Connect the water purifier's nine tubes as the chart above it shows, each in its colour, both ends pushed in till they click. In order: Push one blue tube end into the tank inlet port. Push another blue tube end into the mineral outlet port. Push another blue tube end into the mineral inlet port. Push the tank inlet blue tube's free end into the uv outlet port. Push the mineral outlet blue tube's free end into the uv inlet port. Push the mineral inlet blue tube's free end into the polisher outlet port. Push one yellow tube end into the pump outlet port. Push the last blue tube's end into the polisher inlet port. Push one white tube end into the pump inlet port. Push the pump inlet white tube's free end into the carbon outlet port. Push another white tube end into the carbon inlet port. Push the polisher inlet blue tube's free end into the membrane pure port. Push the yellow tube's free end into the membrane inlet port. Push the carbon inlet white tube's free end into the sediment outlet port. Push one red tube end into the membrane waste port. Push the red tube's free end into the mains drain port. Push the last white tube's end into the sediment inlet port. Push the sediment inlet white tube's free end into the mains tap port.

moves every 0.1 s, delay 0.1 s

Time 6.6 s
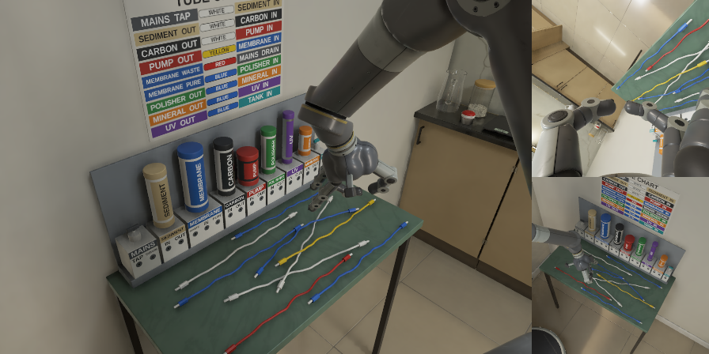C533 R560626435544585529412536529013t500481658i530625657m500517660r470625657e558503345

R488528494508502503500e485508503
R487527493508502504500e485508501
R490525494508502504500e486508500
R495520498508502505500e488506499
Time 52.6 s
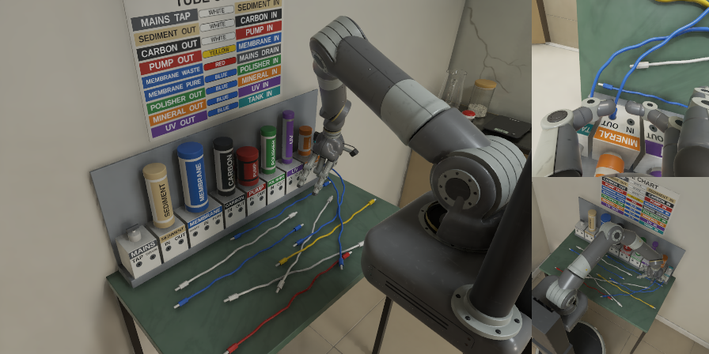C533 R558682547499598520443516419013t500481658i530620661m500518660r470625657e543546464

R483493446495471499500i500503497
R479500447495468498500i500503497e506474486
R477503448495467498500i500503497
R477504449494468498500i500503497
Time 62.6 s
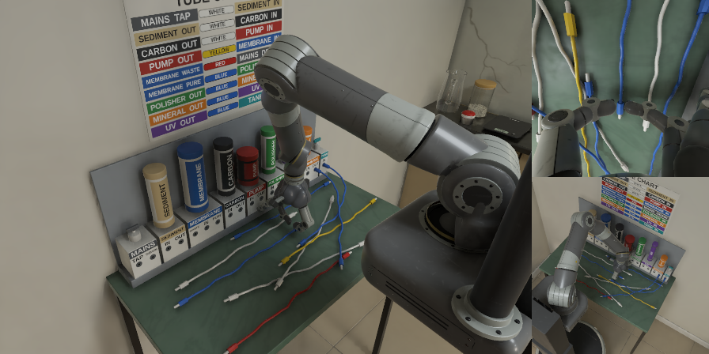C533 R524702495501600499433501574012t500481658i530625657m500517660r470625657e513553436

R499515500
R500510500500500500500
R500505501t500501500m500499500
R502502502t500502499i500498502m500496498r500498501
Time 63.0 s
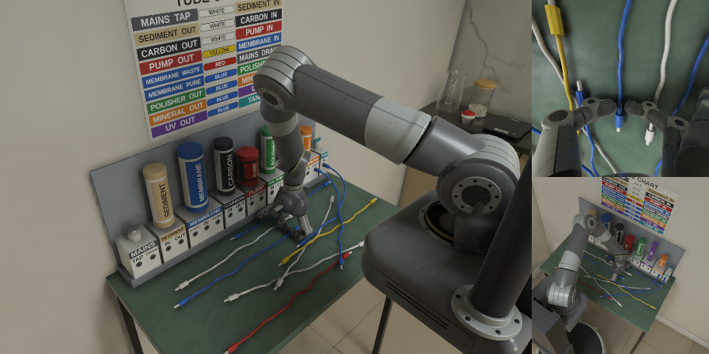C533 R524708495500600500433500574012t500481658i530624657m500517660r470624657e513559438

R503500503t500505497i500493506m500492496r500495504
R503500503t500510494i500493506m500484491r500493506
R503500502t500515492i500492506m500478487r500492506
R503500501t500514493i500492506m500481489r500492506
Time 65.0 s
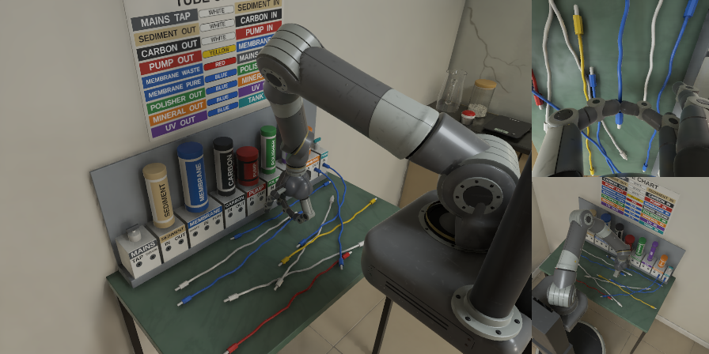C533 R526693496500600500431500572000t500488659i530594676m500509659r470594676e515548434

R525473510499477499500t500517488e516479507
R529476516499472497500
R528484521499470497500
R525492525500469496500
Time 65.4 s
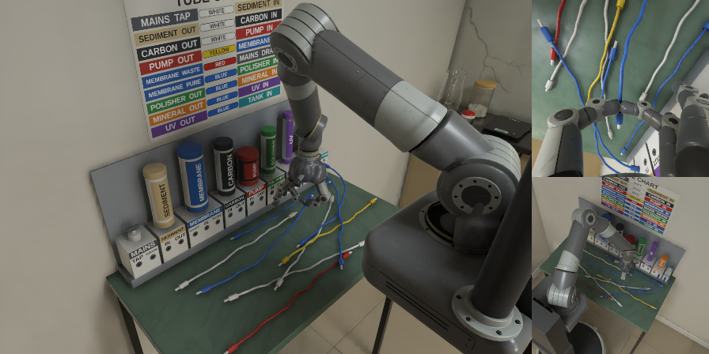C533 R538681503503600500407503536000t500488659i530594676m500509660r470594676e522539438

R523497530501469496500
R520500533501470496500
R517501536502470496500
R516501537503470496500m500475483
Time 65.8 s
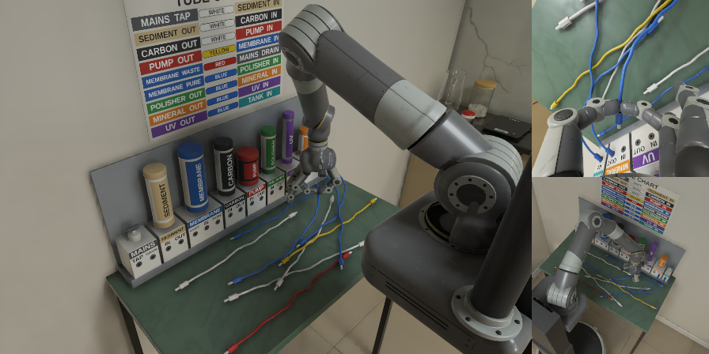C533 R547681515507600503400507495000t500488659i530594676m500509660r470594676e525542444

R516501536503470496500
R517502536503469496500e517505521
R516506538504470497500e521505524
R512510538504471498500e520509524
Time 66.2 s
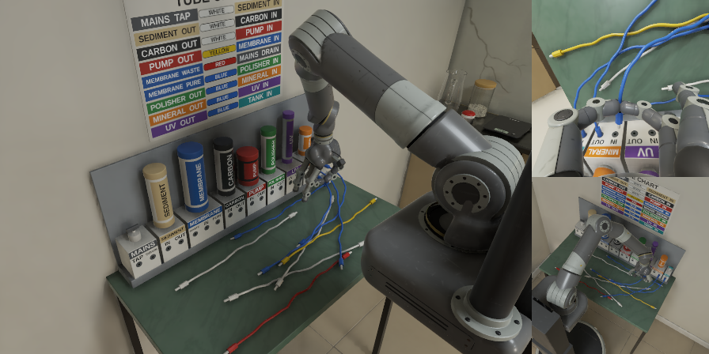C533 R555682534510599512417515446000t500488659i530594676m500509660r470594676e533546456

R503514532503479499500e514514520
R495515525502488500500e507518515
R492511517502495500500
R493507509
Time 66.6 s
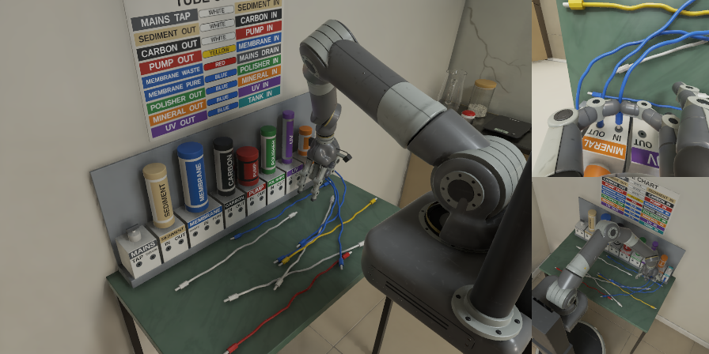C533 R555688545508598516431517430000t500488659i530594676m500509660r470594676e537552462

R497503503
hold
R500500500
hold
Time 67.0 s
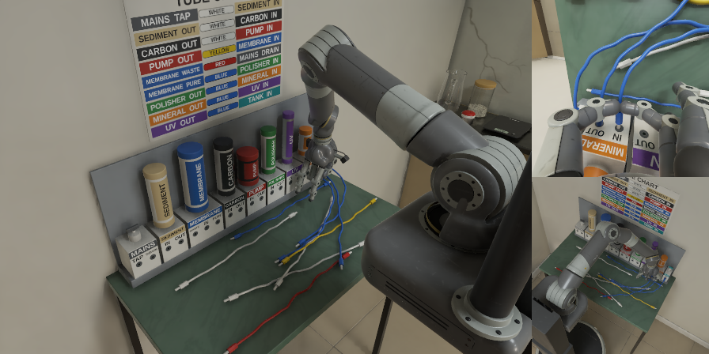C533 R554689547508598517431518430000t500488659i530594676m500509660r470594676e536555463

hold
hold
R498502502500499501500
R496505504
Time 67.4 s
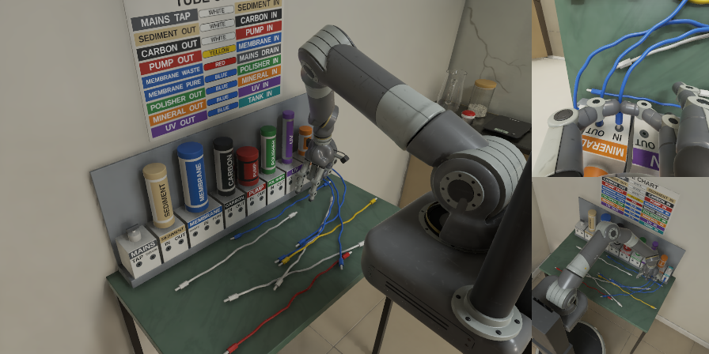C533 R553689547507598517431517430000t500488659i530594676m500509660r470594676e537555463

R496505504
R497503503
R498502502
R498501502
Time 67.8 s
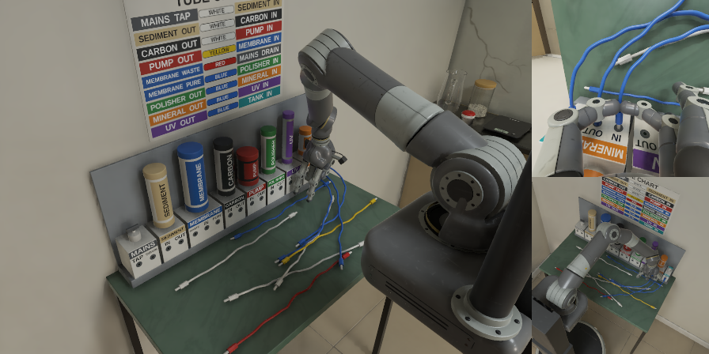C533 R552691549507598517431517429000t500488659i530594676m500509660r470594676e537557464

R497500503
R496499502
R496498501
R495497502
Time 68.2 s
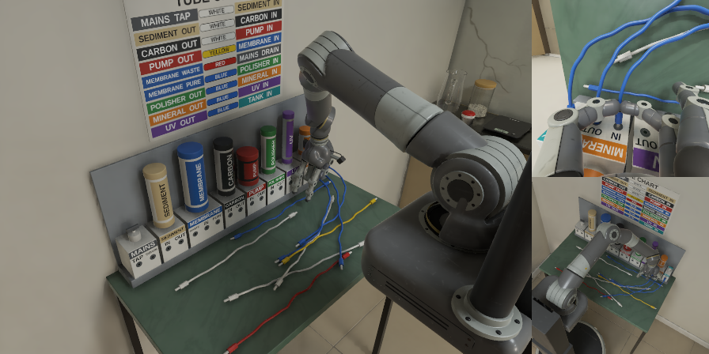C533 R551691549507598517431517429000t500488659i530594676m500509660r470594676e536558464

hold
hold
hold
R496499503501498501500
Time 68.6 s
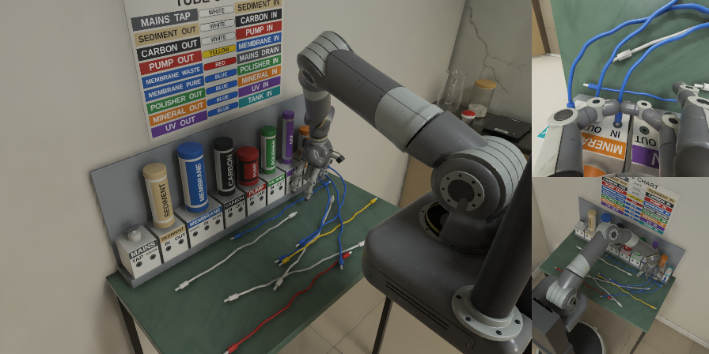C533 R550691549507598517431517429000t500488659i530594676m500509660r470594676e536558464

R494498505502497502500
R492498506503496503500
R491498507503496503500
R490498508
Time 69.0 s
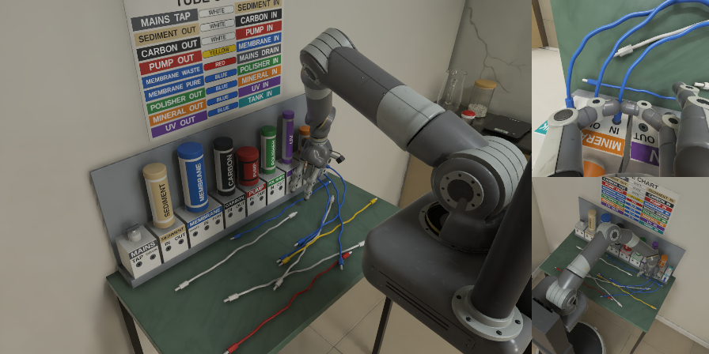C533 R549690551503598520434517427000t500488659i530594676m500509660r470594676e537556464

R489498508
R490499507
R492498505
R495499503501499501500t500516489i500501500m500477484
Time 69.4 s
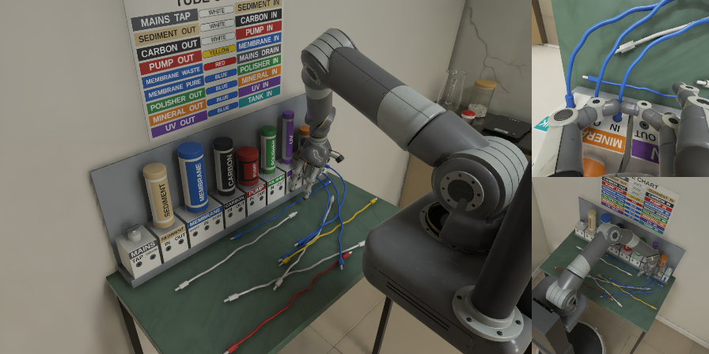C533 R548690552502598521435517426000t500488659i530594676m500509660r470594676e538557465

R498500501m500477485r500501500
R500500499i500501499m500476484
R501499498t500517488
R501499499m500475483
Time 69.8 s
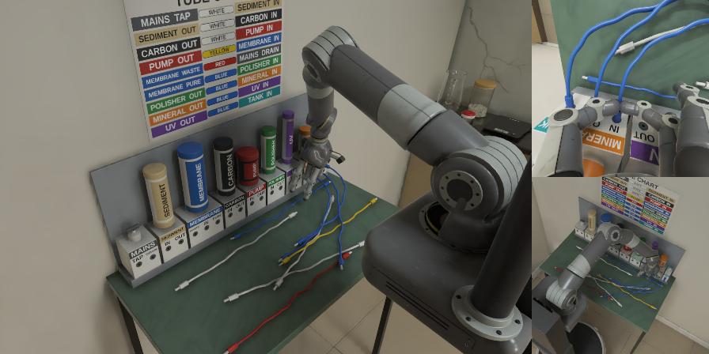C533 R549690551501598521435517426000t500488659i530595676m500509660r470596676e538555465

Rt500518488
Ri500500501m500475482r500499500
hold
R500500499m500475482
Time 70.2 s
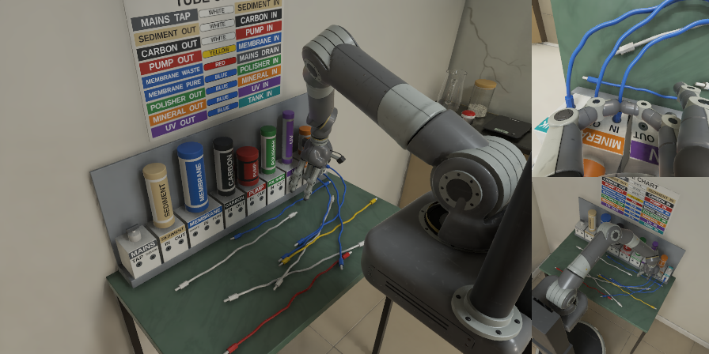C533 R549690551501598521435517426000t500488659i530596676m500509660r470595676e539555465

Rt500512491i500507496m500482488r500508496
Rt500502496i500517490m500496496r500520489
Rt500494498i500526483m500507499r500524486
Rt500493499i500522485m500509500r500520487
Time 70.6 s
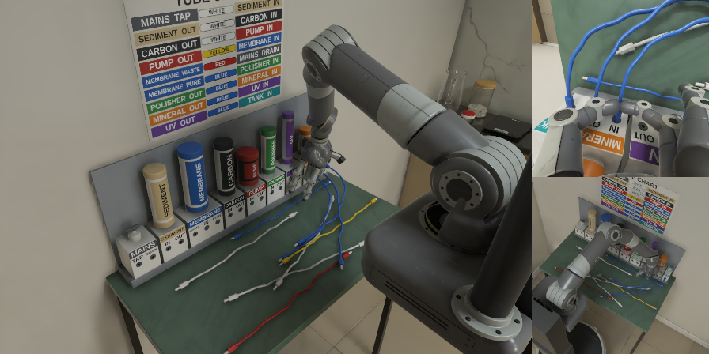C533 R549690551501598521435517426000t500487659i530606670m500509660r470607670e539555465

Rt500493500i500513490m500509501r500513490
Rt500496500i500505495m500504501
Rt500499500
Ri500504496
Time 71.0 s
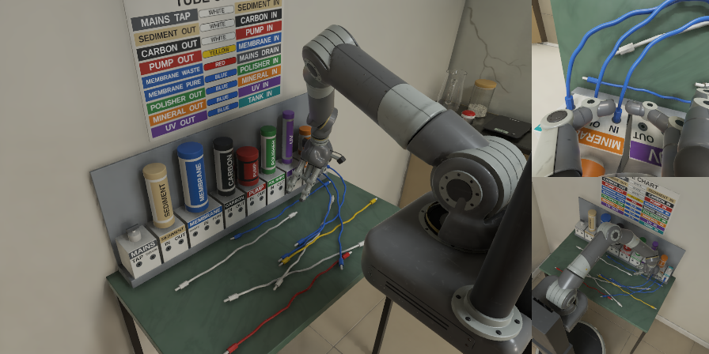C533 R549690551501598521435517426013t500481658i530621660m500517660r470624658e539555465

Ri500503497
R501499499i500503497
R502498498i500503497
R502495495i500503497
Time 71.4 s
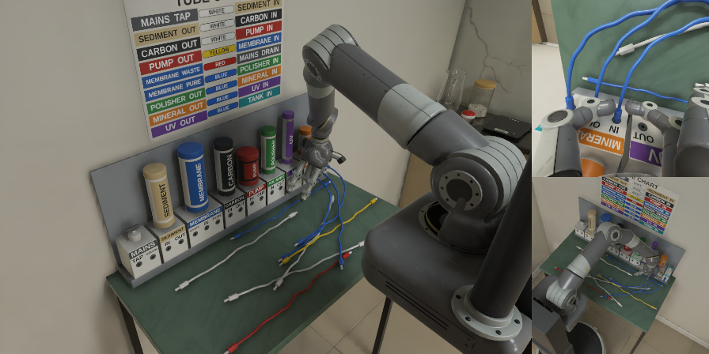C533 R549690550502598521435517426013t500481658i530619662m500517660r470624657e539555465

R506486487499498500500i500503497
R508478477499495500500
R503479463498485500500i500503497
R495485451496475499500i500504497e517460487
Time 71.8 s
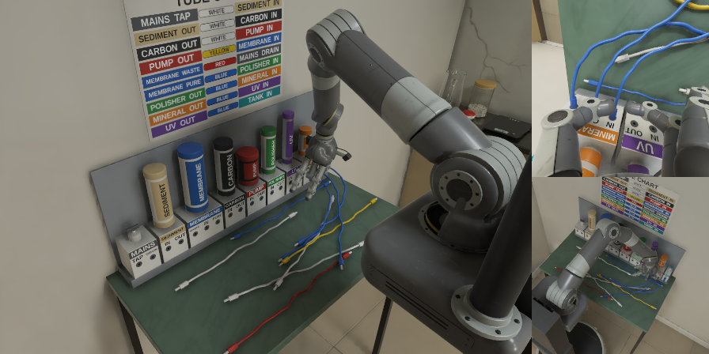C533 R551683543500598521440517422013t500481658i530617664m500517660r470624657e540547462

R489494450495470499500e517468490
R485500453495467499500
R483503454495467498500i500505496
R483504454495468497500i500505496
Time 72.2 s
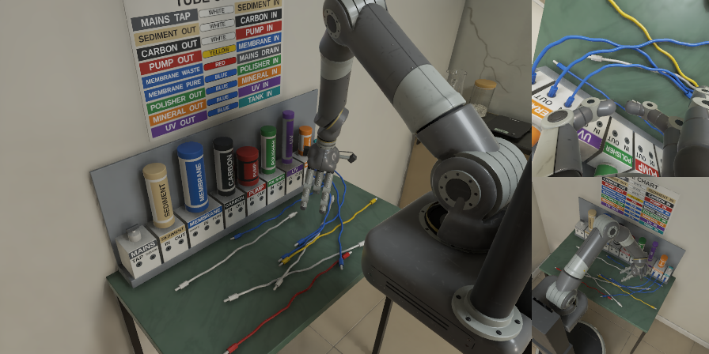C533 R545681518494599512489511401013t500481658i530621661m500517660r470624657e547530456

R484505453495467497500i500504496
R484506454496467497500
R484507455496468496500i500503497
R484508456497469496500i500503497
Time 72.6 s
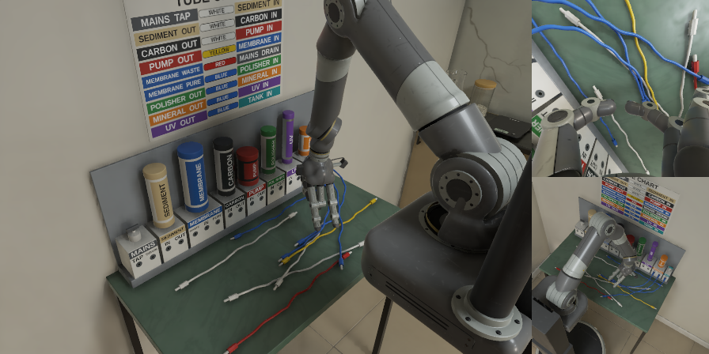C533 R538684498496600503540505408013t500481658i530621660m500517660r470625657e545527451

R486506464498474497500
R490504472498480497500i500505496
R494503482499487498500
R496502489499493499500i500503497
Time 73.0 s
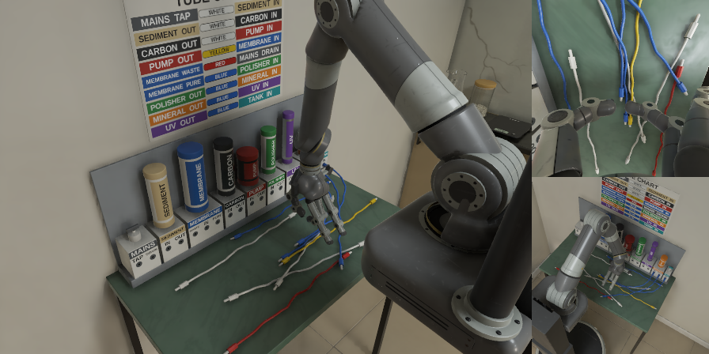C533 R534686485499600500566501425013t500481658i530623658m500517660r470625657e541526447

R498501495499497500500
R500501499500499500500
R501500500
hold
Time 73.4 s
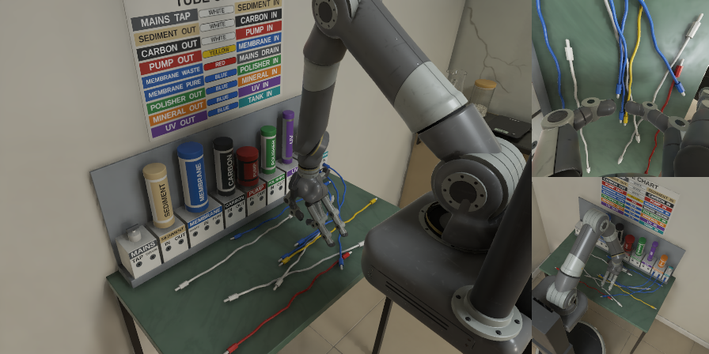C533 R533687483500600500569500428013t500481658i530625657m500517660r470624657e540526446

hold
hold
R497512500499502499500t500496500m500504500
R495525499499504499500
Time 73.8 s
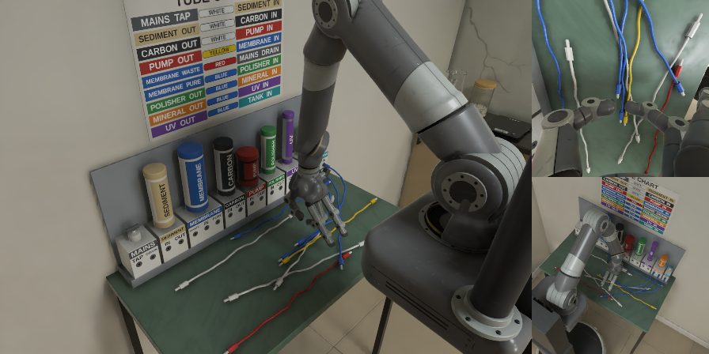C533 R533688483500600500568500427014t500480658i530625657m500518660r470625657e539528447

R493534498498505498500m500503500
R494536498498505498500
R496529499
R498519500
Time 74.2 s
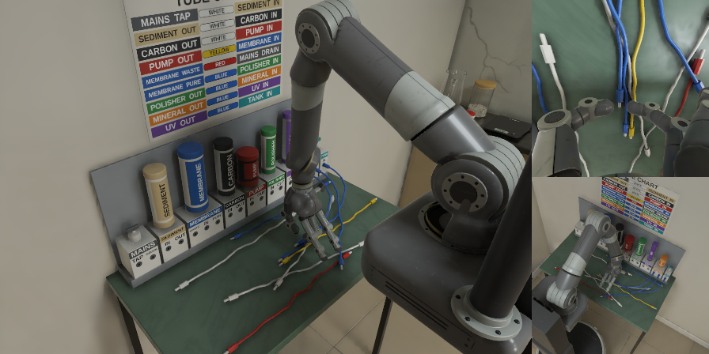C533 R530702483503600497563496423020t500477658i530625657m500521660r470625657e533538451

R500511500
R500506500
R498503503500502500500
R496501506500504500500
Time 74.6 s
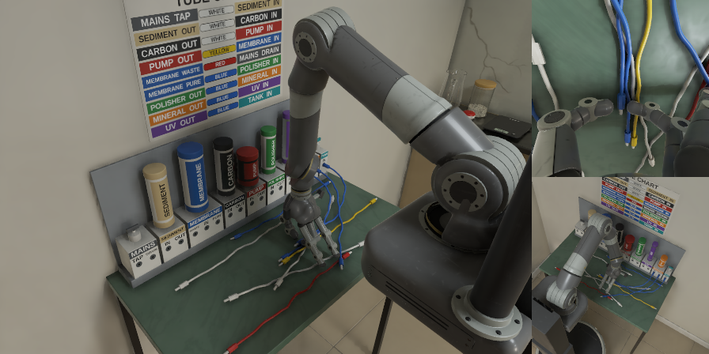C533 R530706483502600497563496423020t500477658i530625657m500521660r470625657e532543453

R494500509500506500500
R493499512500507500500
R493499513500507500500
R493500513500507500500
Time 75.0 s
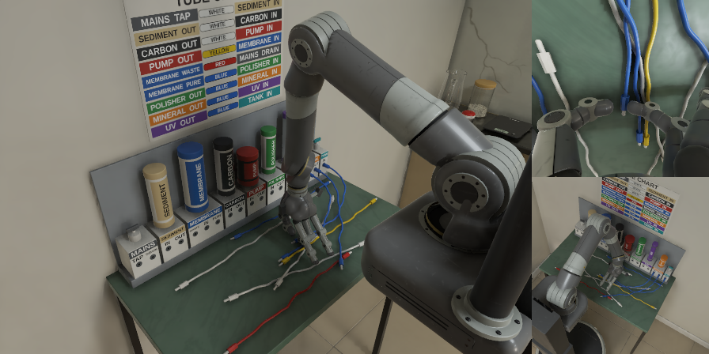C533 R527706487502600497556496417020t500477658i530625657m500521660r470625657e530545452

R493500513501507500500
R492500512501507500500e499504502
R494500510500506500500e500504502
R498500507500504500500e499503501
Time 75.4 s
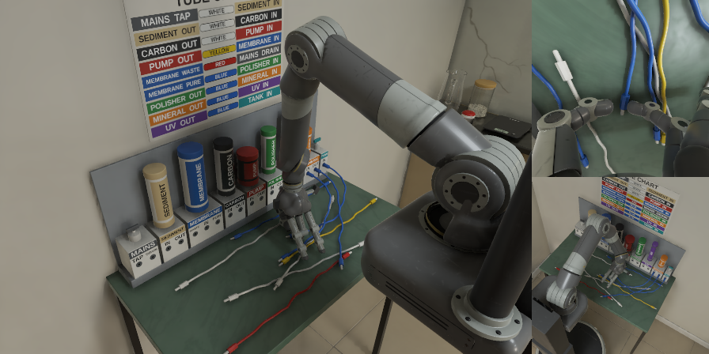C533 R524706493502600497546496411020t500477658i530625657m500521660r470625657e529548452

R506500503e503499503
R514499501t500501500m500499500e508496506
R519498503498500500500e510498508
R520497506497500499500
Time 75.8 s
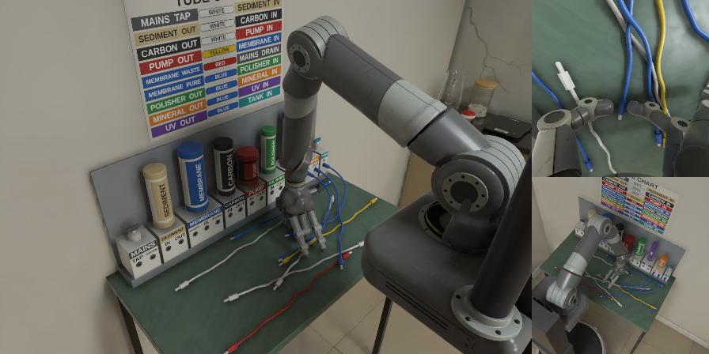C533 R528706494502600497544496410020t500477658i530625657m500521660r470625657e530548454

R512498505498500499500
hold
R500500500
hold
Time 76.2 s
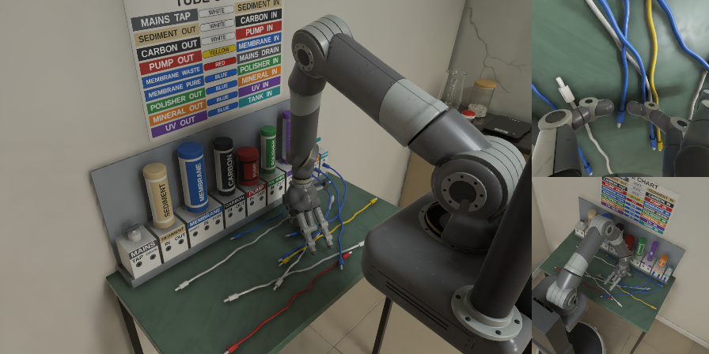C533 R532705496503600494544493410019t500478658i530625657m500520660r470625657e532548456

hold
hold
R501502496500505500500t500501499m500498499
R502505494499509500500t500505498i500496504m500492496r500498502
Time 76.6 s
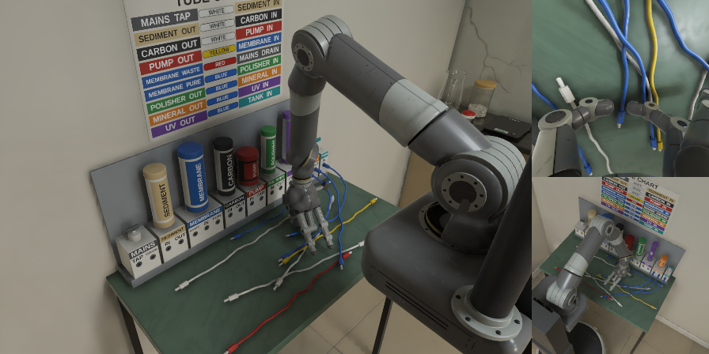C533 R532706495503600494541493409018t500478658i530625657m500520660r470625657e532548456

R501506496500506500500t500502499i500500501m500497499r500500499
R500506499500502500500t500506498i500495504m500491497r500497502
R500505499t500500501i500501499m500500501r500501499
R500503500t500503499i500499501m500495498r500501500
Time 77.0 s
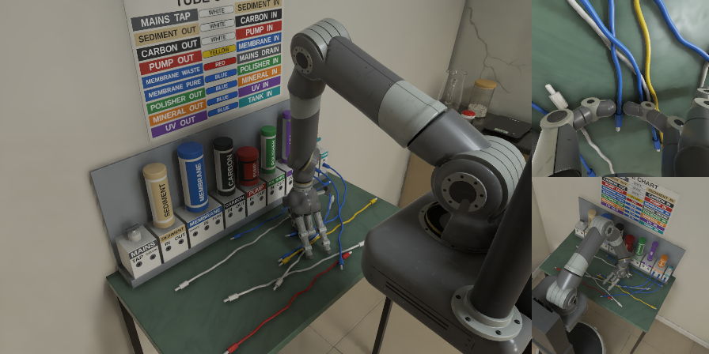C533 R532708494503600493536493407008t500482656i530620661m500513657r470619662e532550456

R499501500t500499501i500506495m500502502r500506495
R497500499t500502500i500502498m500496500r500502498
R496500498t500507497i500498501m500489495r500497502
R496500498t500513493i500494505m500480488r500493506
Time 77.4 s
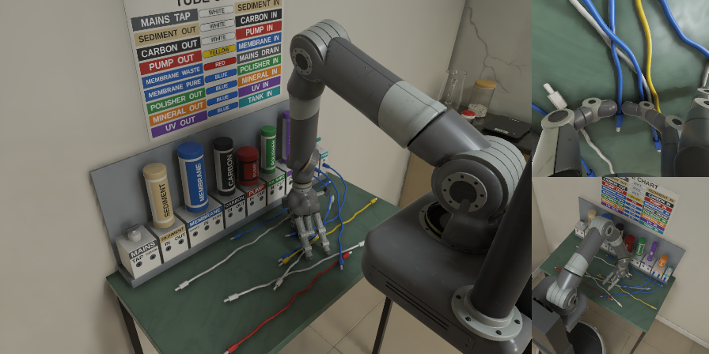C533 R532708494502600493536493407005t500483656i530621660m500511658r470622659e531550456

R498500499t500514492i500493505m500479487r500492506
R499500500t500514493i500495504r500492506
Ri500496503m500481489r500492506
R500499499t500515492i500498501r500492505
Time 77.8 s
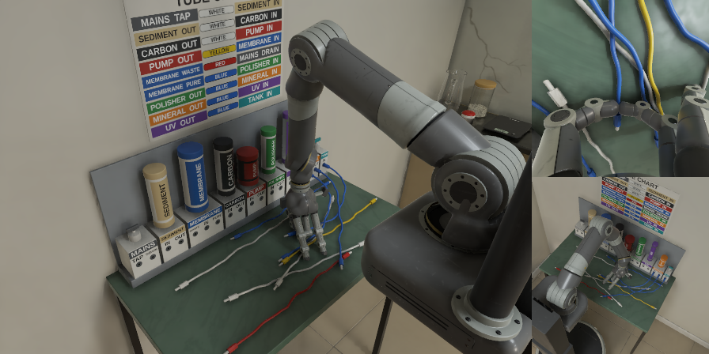C533 R531709493503600493536492407000t500486656i530610669m500507657r470612667e531550456

R500495499i500498501m500480487r500492505
R500490500t500516491m500479487
R500479500i500496502r500494504
R500471500i500495503m500478486r500494503
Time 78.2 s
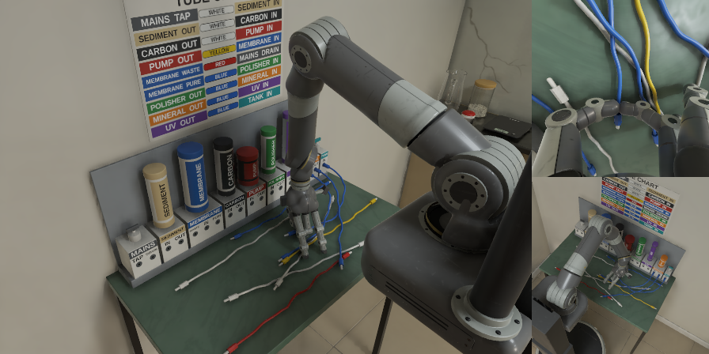C533 R531705493502600493536493407000t500487657i530608670m500507658r470605672e531548455

R500471500t500516490i500495503r500496502
R500477500i500495503m500477485
R500487500r500498501
Rr500497501
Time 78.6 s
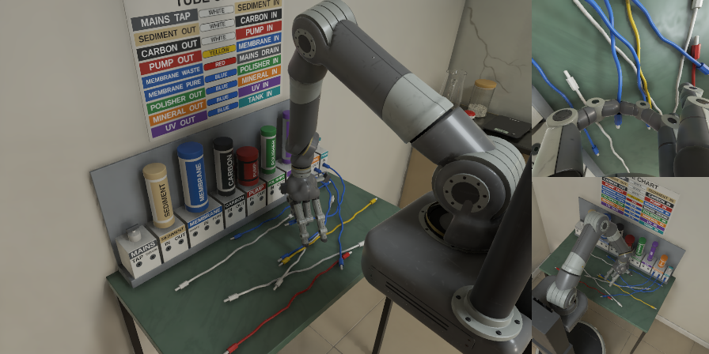C533 R531694493502600493536493407000t500487658i530602674m500507658r470600674e532539450

Rt500517489
Rm500477484r500498501
Rr500497501
R503491504500505500500
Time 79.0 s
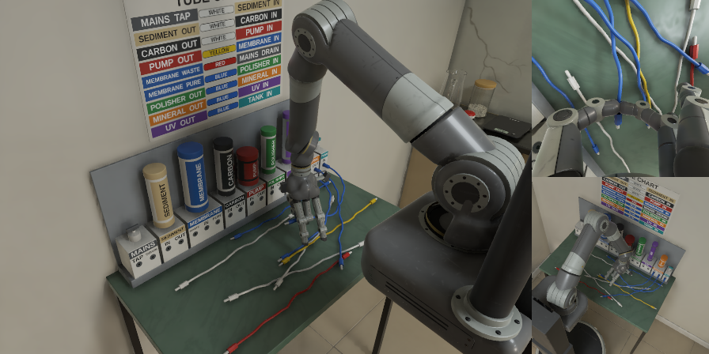C533 R531694493502600493536493407000t500487658i530601674m500507659r470597676e532539449

R506478511501511500500
R511472520502519501500m500476484e512482498
R516474528504527502500
R520482534506531502500
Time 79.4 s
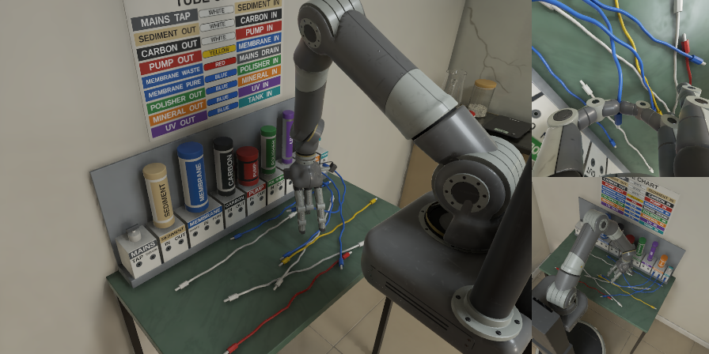C533 R535683502499600497508497400000t500487659i530601674m500507659r470594677e536532448

R520492535507531502500
R520499535507530501500
R520501536508530499500t500517488
R516505539509530498500t500518488m500474481
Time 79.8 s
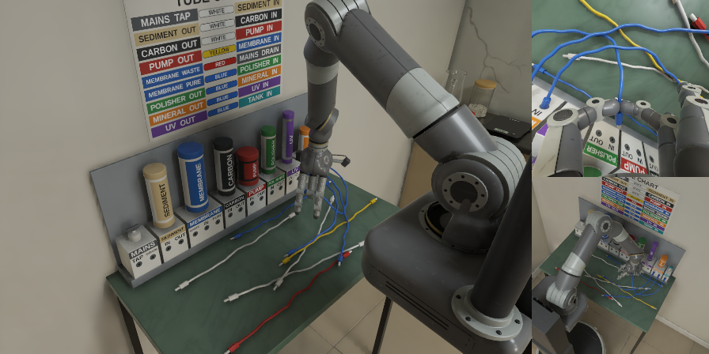C533 R543681515498600506467505406000t500487659i530601674m500508661r470594676e538533451

R512510544509530498500
R505514540507524498500
R496515532504514498500
R491513521502506498500
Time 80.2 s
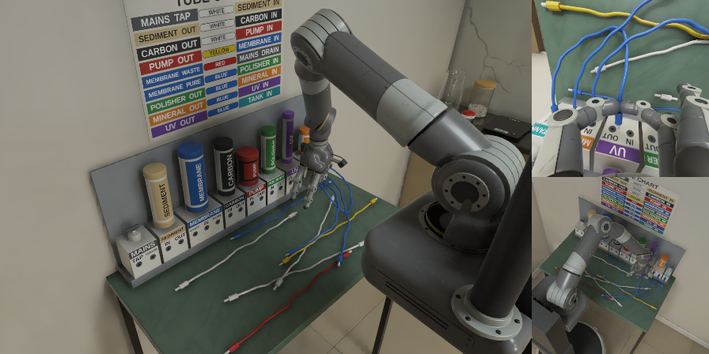C533 R547687535506599516432516428000t500487659i530601674m500508661r470594676e530549454

R492509512
R495505506501500500500
R499502502
hold
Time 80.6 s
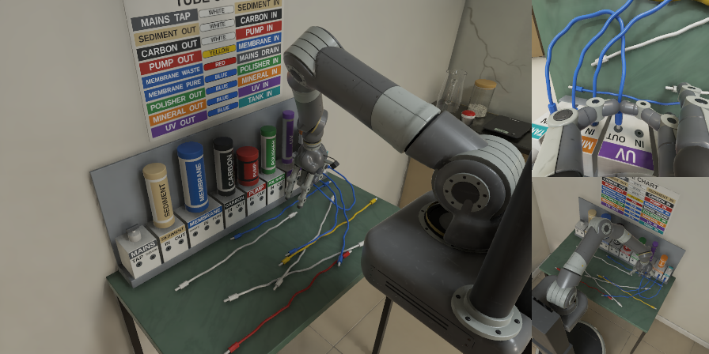C533 R544689538507598517431517429000t500487659i530601674m500508661r470594676e528554455

hold
hold
hold
R498501502
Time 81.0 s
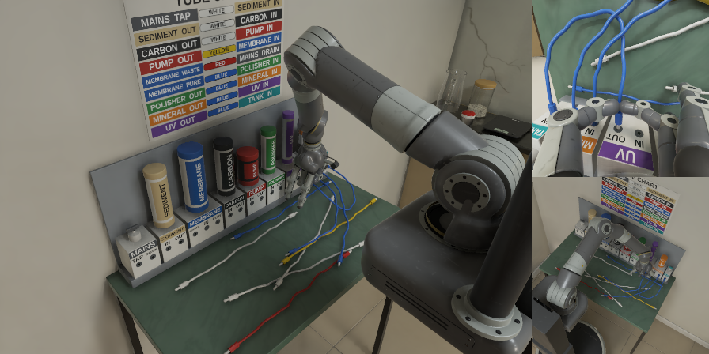C533 R544689538507598517431517429000t500487659i530601674m500508661r470594676e528554455

R496503504
R497504504
R498503503
R499502503
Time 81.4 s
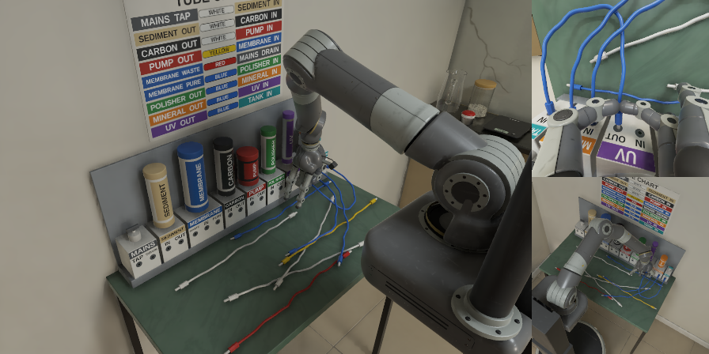C533 R543691540507598517431517429000t500487659i530601674m500508661r470594676e528555456

R498502502
R497501502
R496499502
R496497503
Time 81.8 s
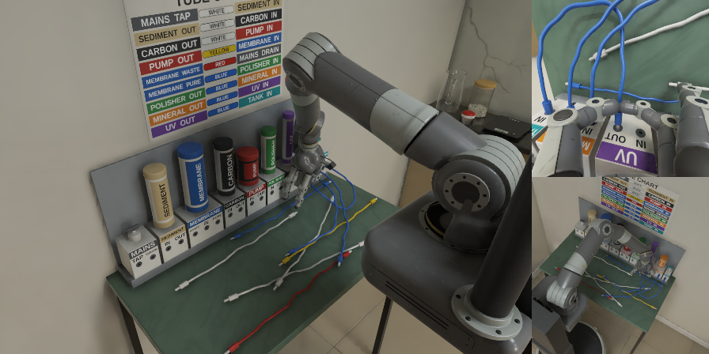C533 R542691541507598517431517429000t500487659i530601674m500508661r470594676e528557456

R496497503
R496498502
hold
hold
